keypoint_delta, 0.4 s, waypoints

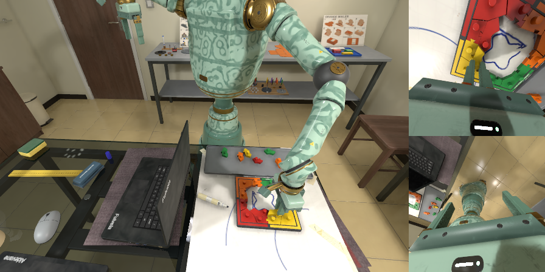R -290 183 873, 0 100 0, -65 0 76, 110. L 234 601 354, -1 100 0, -7 0 100, 11. Base. Camera 1390, -2 63 78, 100 3 0

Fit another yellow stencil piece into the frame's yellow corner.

R500500500 L500506500501499495501499504 B500500500
